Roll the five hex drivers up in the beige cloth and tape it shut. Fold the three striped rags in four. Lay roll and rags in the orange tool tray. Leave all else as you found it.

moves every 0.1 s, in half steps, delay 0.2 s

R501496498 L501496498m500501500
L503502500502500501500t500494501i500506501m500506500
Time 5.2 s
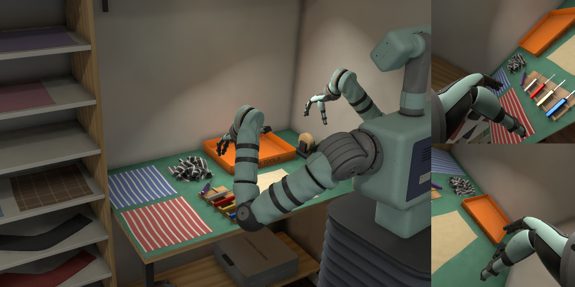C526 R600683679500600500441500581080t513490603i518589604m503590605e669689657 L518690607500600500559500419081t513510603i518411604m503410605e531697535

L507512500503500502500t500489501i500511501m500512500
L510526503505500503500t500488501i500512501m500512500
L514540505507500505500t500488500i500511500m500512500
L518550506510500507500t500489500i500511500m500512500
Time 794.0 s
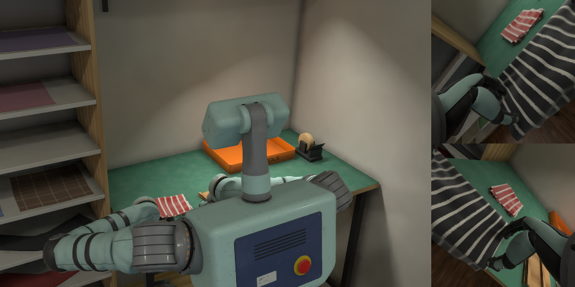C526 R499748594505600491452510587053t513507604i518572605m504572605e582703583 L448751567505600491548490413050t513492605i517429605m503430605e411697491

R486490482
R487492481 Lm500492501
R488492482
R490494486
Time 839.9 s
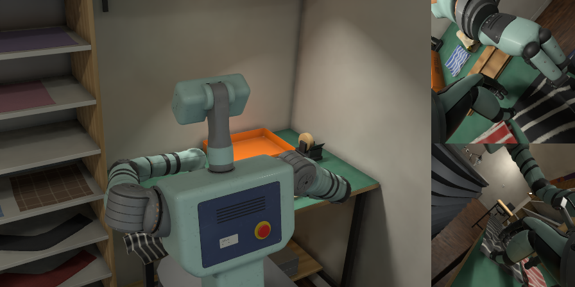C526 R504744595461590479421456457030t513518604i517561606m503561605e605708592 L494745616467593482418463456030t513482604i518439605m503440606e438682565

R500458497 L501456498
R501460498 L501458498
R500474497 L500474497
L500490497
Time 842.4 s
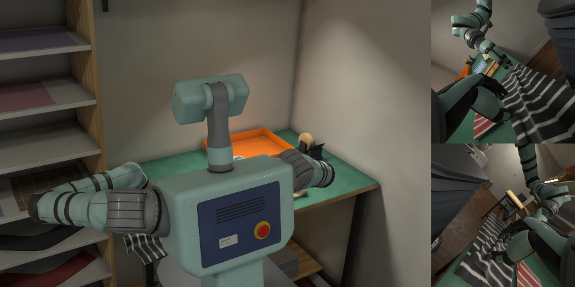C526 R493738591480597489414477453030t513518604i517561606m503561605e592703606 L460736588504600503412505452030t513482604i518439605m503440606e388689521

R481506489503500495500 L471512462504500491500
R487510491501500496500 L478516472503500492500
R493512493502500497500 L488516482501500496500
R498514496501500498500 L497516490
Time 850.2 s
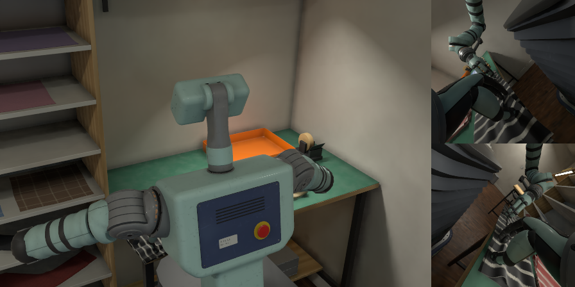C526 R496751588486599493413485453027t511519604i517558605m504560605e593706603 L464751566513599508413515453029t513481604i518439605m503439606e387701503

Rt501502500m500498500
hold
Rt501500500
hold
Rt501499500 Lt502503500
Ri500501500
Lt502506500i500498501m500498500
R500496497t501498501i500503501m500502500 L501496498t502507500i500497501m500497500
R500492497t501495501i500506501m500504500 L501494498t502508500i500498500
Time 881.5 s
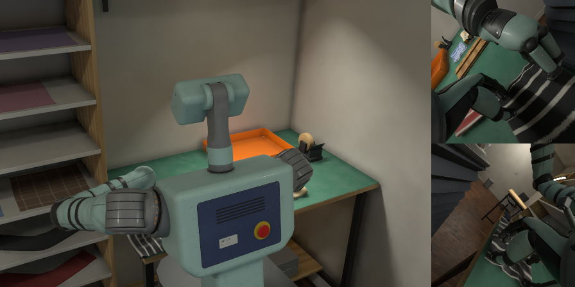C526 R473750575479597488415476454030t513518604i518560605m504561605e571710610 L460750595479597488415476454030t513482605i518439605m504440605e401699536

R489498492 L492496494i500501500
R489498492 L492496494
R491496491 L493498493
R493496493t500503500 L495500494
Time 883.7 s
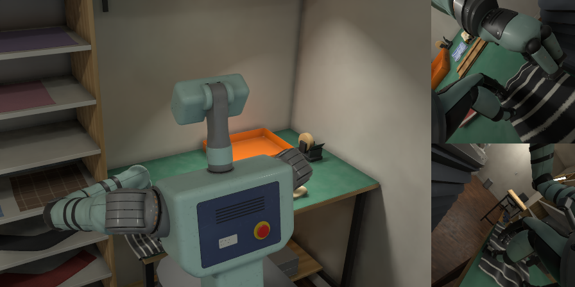C526 R468748572479597488415476454024t513521604i518558605m504557605e566711610 L456747593479597489414476454030t513482605i518439606m504439605e398697533

R497498515505500493500 L481474513506498487500
R494500518504500491500 L478472517508500486500
R494500518505500489500 L478472517508500486500
R496500517507500490500 L478472517508500486500
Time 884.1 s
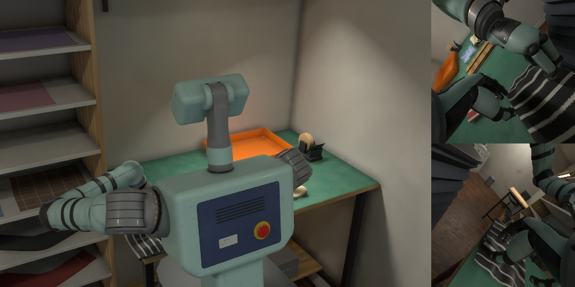C526 R468748575483598491414481453030t513518605i518561605m504561605e564709612 L453743596486599493413485452030t513482605i518440606m504440605e396696531

R496500517506500492500 L478472517509500487500
R498500513505500493500 L479474512509500487500
R497502510503500495500 L481480506506500487500
R499504504 L483486503505500489500
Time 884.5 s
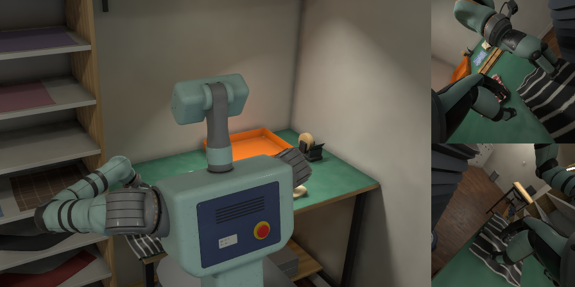C526 R467748579490599495413489452030t513518605i518561605m504561605e561705614 L448737600497600499412497452030t513482605i518440606m504440605e394696528

R500504500501500498500 L484488501507500490500
R500504500 L484490498506500492500
R498504499 L485490497504500491500
R500504497 L486490500504500491500
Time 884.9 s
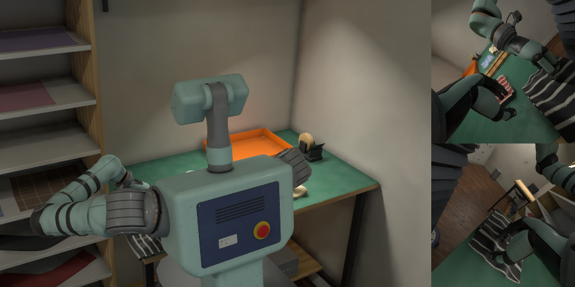C526 R466750581492600496413491452030t513518605i518561605m504561605e559705615 L444734601506600504412507452030t513482605i518440606m504440605e392697523

R501504498 L484490498504500491500
L487490498506500492500
R501500498 L491492499505500493500
R501500498 L494494498
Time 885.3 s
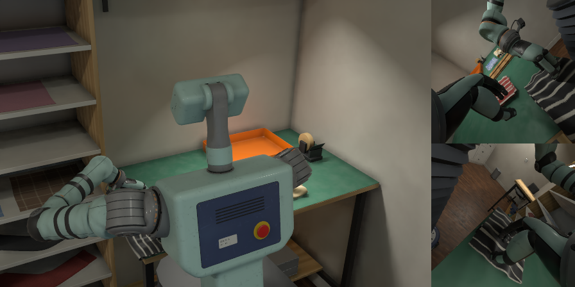C526 R466751581492600496413491452030t513518605i518561605m504561605e559705614 L441733601513599507413514453030t513482605i518440606m504440605e391698521

hold
hold
L503498500
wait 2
L504498498
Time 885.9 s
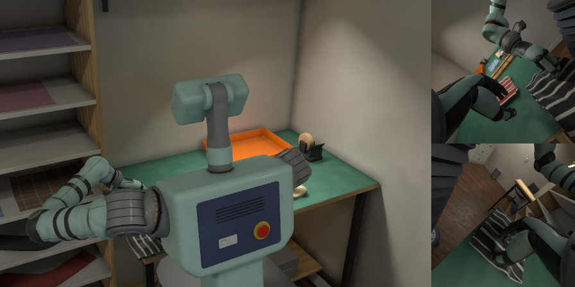C526 R466751581492600496413491452030t513518605i518561605m504561605e559705614 L440732601515599508413517453030t513482605i518440606m504440605e391699520

hold
hold
hold
R501500498t500500499
R501502498
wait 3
Rt500500501
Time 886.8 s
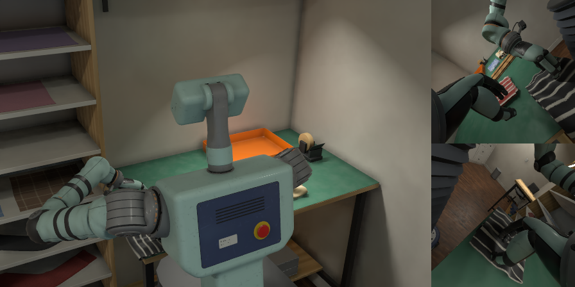C526 R466752581492600496413491452030t513518604i518561605m504561605e559706614 L440732601515599508413517453030t513482605i518440606m504440605e391699520

R498500496m500499500
R495502497
R493502495
R492502494
R492502494t500504500
R492502494
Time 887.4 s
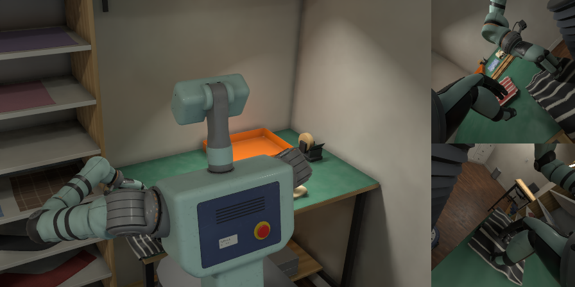C526 R465751580493600496413492452034t513514605i518561605m504560605e557706614 L441732601515599508413517453030t513482605i518440606m504440605e391699520

R492500494t500508499
R492500494t500510499
R492500494t500510499
R493500493t500510499
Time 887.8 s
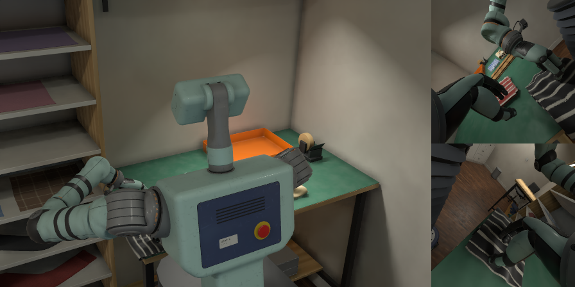C526 R463751580493600496413492452034t513513605i518561605m504560605e555706614 L441732601515599508413517453030t513482605i518440606m504440605e391699520

L501496498
Rt501508499
hold
Rt501505499m500501500
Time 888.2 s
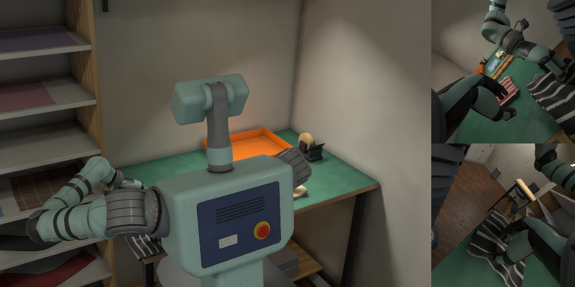C526 R462751579493600496413492452029t512519605i518561605m504560605e555706614 L441732601515599508413517453030t513482605i518440606m504440605e391699520

hold
Rt501502499
Rt501501500
Rt501499500
hold
Rt500498500
Rt500498501
Rt501497501
Rt501496501i500501500m500501500
R501496498t501490500i500505500m500505500 L500498497501500498500
R503494500t501489500 L495496497
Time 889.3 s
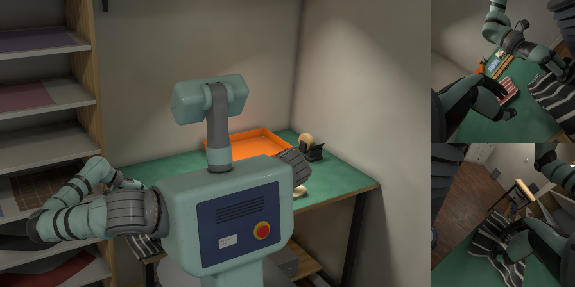C526 R462751579492600496413491452027t513521604i518561605m504561605e555706614 L440732601515599508413517453030t513482605i518440606m504440605e391699520

R503490500t500489500 L492494494501500498500
R503486500t499496500 L489494492502500497500
R503484500t499501500 L485496490502498497500
R501484498 L484496488502498497500
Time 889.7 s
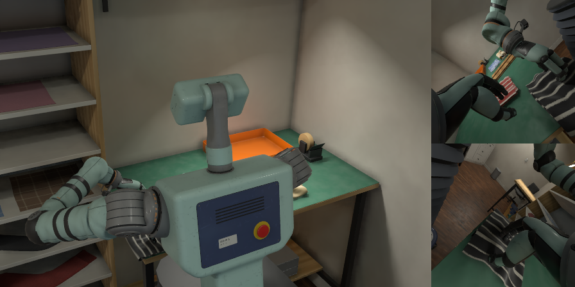C526 R462750579492600496413491452043t513510604i518566605m504565605e555705614 L439732600516598509414519453030t513482605i518440606m504440605e390699518

R492482497503500492500 L477496484502500494500
R480478493509500484500 L470496476503502492500
R469474488512500479500t500501500 L460498469504500491500
R463474486513502478500 L457498467505500489500
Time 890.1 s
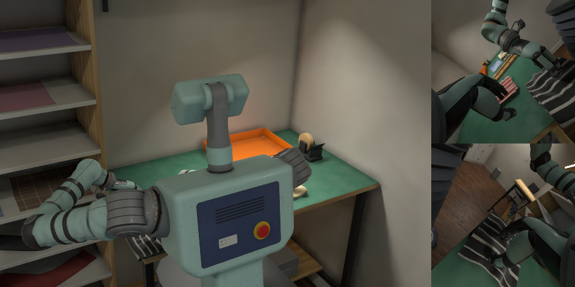C526 R461747579496600498412496452041t513512604i518566605m504566605e549701616 L434731597520597511415523453030t513482605i518440606m504440605e389700512

R462474485513502475500 L455498466508500489500
R462474485514500473500 L455498466508500489500
R462476485515500476500 L459498468505500489500
R463480483513500475500 L464498472504500491500
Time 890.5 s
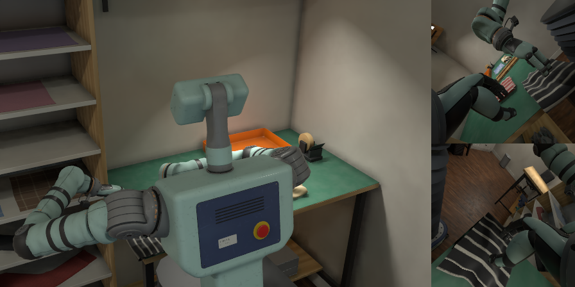C526 R453742576515599508413517453040t513513604i518566605m504566605e530691616 L424731591528595516417532454030t513482605i518440606m504440605e387702502

R464490485513500475500 L470500476504500491500
R464498482515500476500 L477500481504500491500
R465504480515500476500 L480498483506500492500
R465506480513500478500 L482498484506500492500
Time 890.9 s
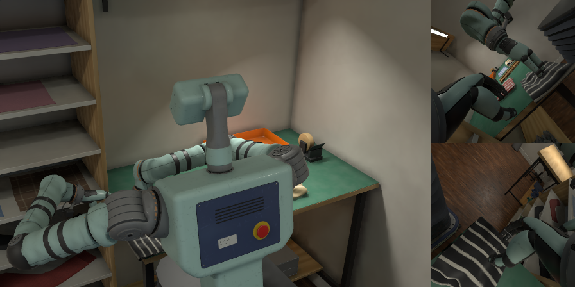C526 R445739573534592518419538456040t513513604i518566605m504566605e511682608 L417732585536591520420541456030t513482605i518440606m504440605e387703496

R473510483511500481500 L486500485503500492500
R482516487508500489500 L493498490
R493520493505500496500 L499498494501500498500
R501524498503500500500 L501498498
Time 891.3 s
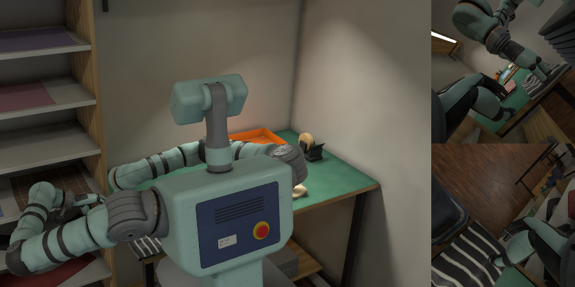C526 R438742570549583525427555460040t513513604i518566605m504566605e499680597 L412732582541588523423547457030t513482605i518440606m504440605e387704493

R504528501
R504528501
R503526500
R504526498
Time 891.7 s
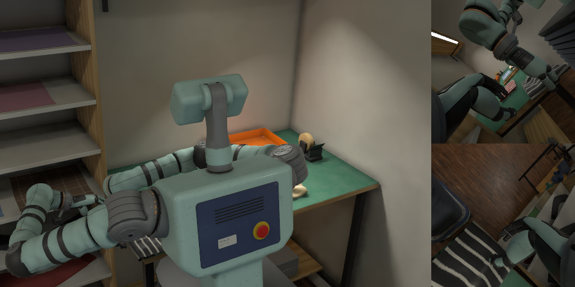C526 R438747569550582527427557461040t513513604i518566605m504566605e498682595 L412732582542588523423548457030t513482605i518440606m504440605e387704493

R509520501
R512510504
R514502508
R517498507
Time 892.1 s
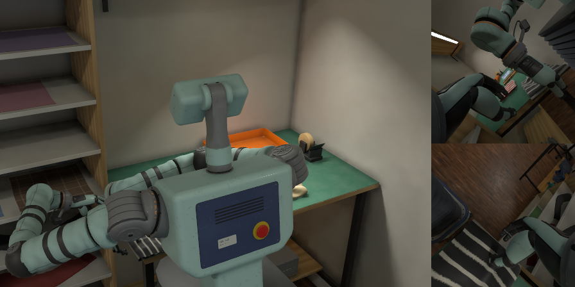C526 R439753570550582527427557461040t513513604i518566605m504566605e499686595 L412732582542588523423548457030t513482605i518440606m504440605e387704493

R519498508
R519498508
R517496507
R514494505
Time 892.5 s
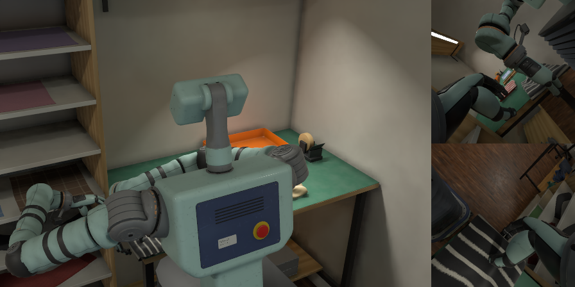C526 R442754572550582527427557461040t513513604i518566605m504566605e502687598 L412732582542588523423548457030t513482605i518440606m504440605e387704493

R510492503
R506490502
R503488500
R503488500
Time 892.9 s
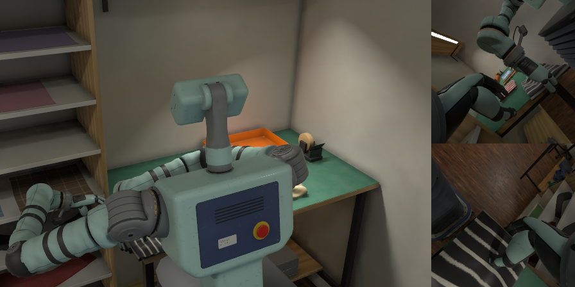C526 R444753573550582527427557461040t513513604i518566605m504566605e504686600 L412732582542588523423548457030t513482605i518440606m504440605e387704493

R503490500
R503490500
hold
hold
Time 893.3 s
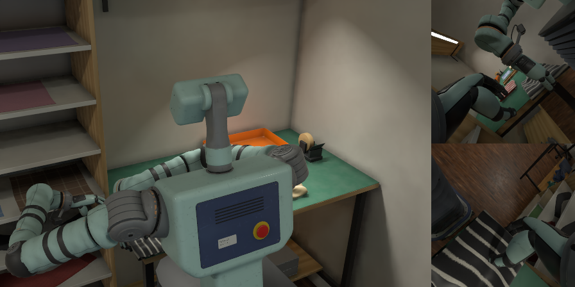C526 R444752573550582527427557461040t513513604i518566605m504566605e504685600 L412732582542588523423548457030t513482605i518440606m504440605e387704493

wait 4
R504496501
hold
hold
Rt500501500i500499500m500499500
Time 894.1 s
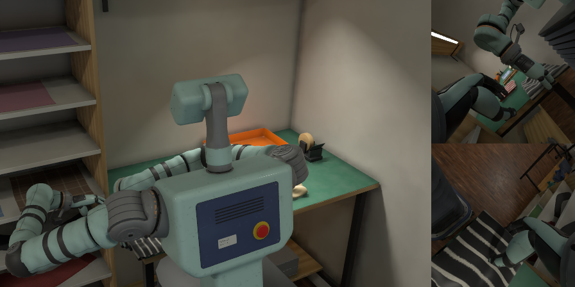C526 R444751573550582527427557461040t513513604i518566605m504566605e504685601 L412732582542588523423548457030t513482605i518440606m504440605e387704493

Rt500505500i500495500m500495500
hold
Rt500504500i500495500m500495500
Rt500504500i500496500m500495500
Rt500504500i500496500m499500500
Rt500504500i500501500m500501500
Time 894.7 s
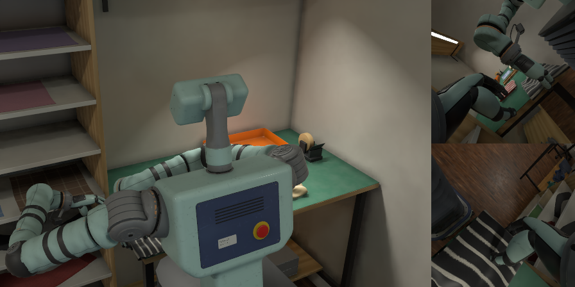C526 R444751573550582527427557461031t513517604i518561605m504561605e504685601 L412732582542588523423548457030t513482605i518440606m504440605e387704493

Rt500504500
Rt500504500
Rt500504500
Rt500504500
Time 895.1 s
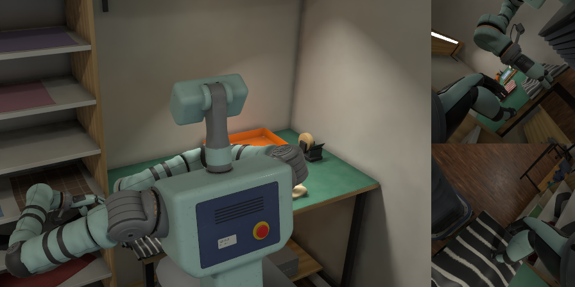C526 R444751573550582527427557461027t513522604i518561605m503562606e504685601 L412732582542588523423548457030t513482605i518440606m504440605e387704493

Rt500503500
Rt500504500
hold
Rt500503500
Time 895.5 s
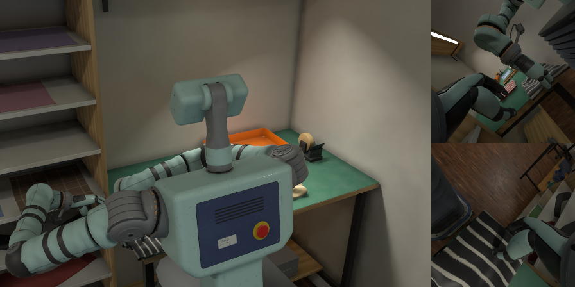C526 R444751573550582527427557461022t513527604i518562605m504562606e504685601 L412732582542588523423548457030t513482605i518440606m504440605e387704493

Rt500503500
Rt499503500
Rt499503500
Rt500503500
Rt500504500
Rt500504500
Rt500504500
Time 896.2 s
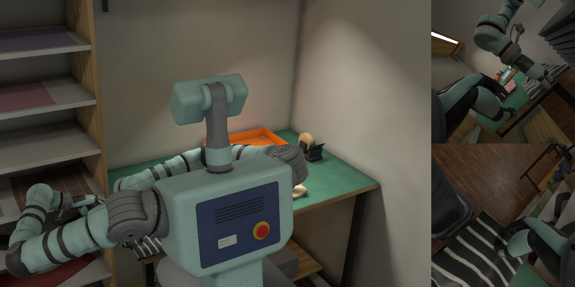C526 R444751573550582527427557461017t513532604i518562605m504562606e504685601 L412732582542588523423548457030t513482605i518440606m504440605e387704493

Rt500504500
Rt500504500
Rt500505500m500499500
Rt501506497i500495499m500496499
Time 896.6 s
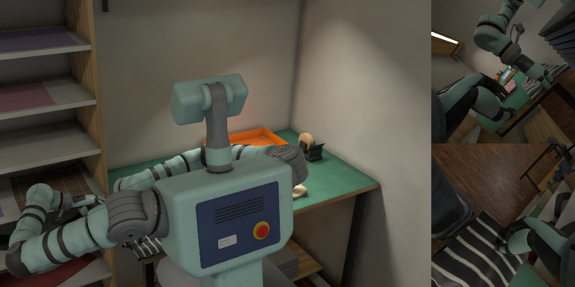C526 R444751573550582527427557461013t513536605i518562605m504562606e504685601 L412732582542588523423548457030t513482605i518440606m504440605e387704493

Rt501507497i500493499m500494499
R501498498t500505498
R501498498
R502498497500498500500
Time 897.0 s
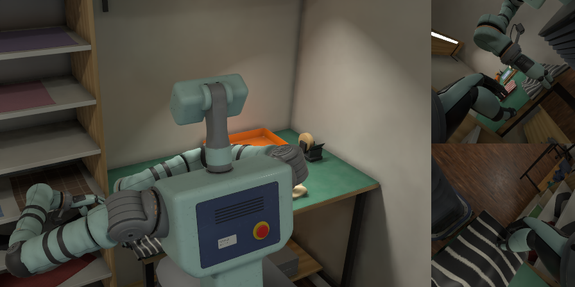C526 R444751573550582527427557461005t513543603i518560605m504561605e504685601 L412732582542588523423548457030t513482605i518440606m504440605e387704493

R501498496
R500498497
R500498497
R500498497501500498500t500505498i499496499
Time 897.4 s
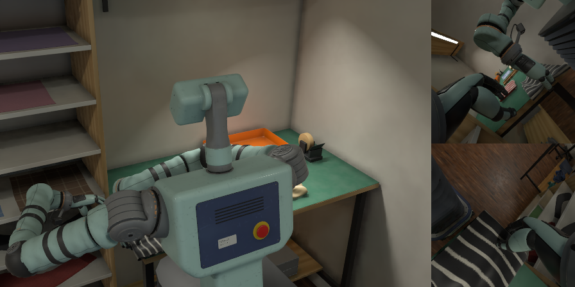C526 R444751573550582527428557461003t513542603i518558605m504559605e503685600 L412732582542588523423548457030t513482605i518440606m504440605e387704493

R500498497t501506498m500497499
R497498498t501508497i500495499
Rt501509497m500497499
R500498497t501510496i500494499
